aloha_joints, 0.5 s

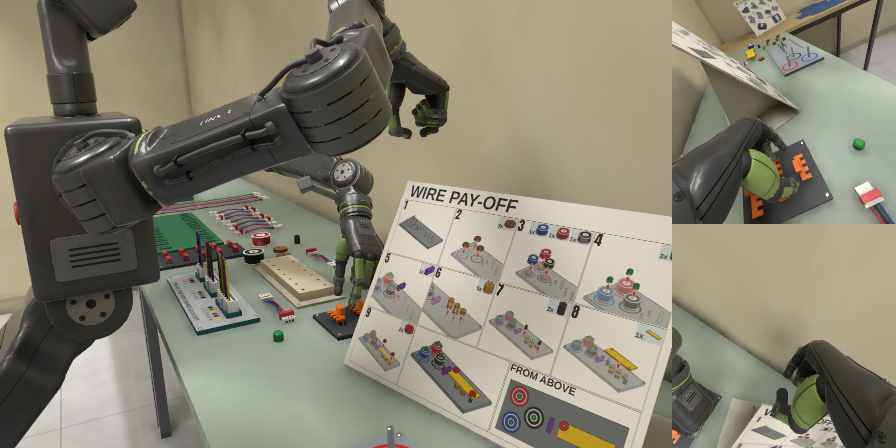R joints 113 47 -80 103 -100 92 -125, 503 -195 326, 0 0 -100, 100 0 0, 7, tips 17 31 107, 18 62 108, 7 44 74, -10 40 66, -21 39 60. L joints 85 11 -97 79 120 -55 -28, 409 -106 59, -30 0 -95, 0 100 0, 25, tips 15 -19 124, 15 -75 126, 6 -44 74, -10 -40 66, -21 -39 59. Torso joints 356. Base. Camera 10 -964 424, 40 88 -24, 91 -42 -5
[1.490, 0.195, -1.689, 1.379, 2.094, -0.953, -0.497, 0.26, 0.015, -0.019, 0.124, 0.015, -0.075, 0.126, 0.006, -0.044, 0.074, -0.010, -0.040, 0.066, -0.021, -0.039, 0.059, 1.969, 0.818, -1.393, 1.798, -1.742, 1.603, -2.178, 0.07, 0.017, 0.031, 0.107, 0.018, 0.062, 0.108, 0.007, 0.044, 0.074, -0.010, 0.040, 0.066, -0.021, 0.039, 0.060, 0.356, 0.000, 0.000, 0.000]

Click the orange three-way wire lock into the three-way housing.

[1.470, 0.212, -1.704, 1.417, 2.068, -0.923, -0.484, 0.17, 0.015, -0.024, 0.124, 0.015, -0.066, 0.126, 0.006, -0.044, 0.074, -0.010, -0.040, 0.066, -0.021, -0.039, 0.059, 1.969, 0.818, -1.393, 1.798, -1.742, 1.603, -2.178, 0.08, 0.017, 0.031, 0.107, 0.017, 0.062, 0.108, 0.007, 0.044, 0.073, -0.010, 0.040, 0.066, -0.022, 0.039, 0.059, 0.356, 0.000, 0.000, 0.000]
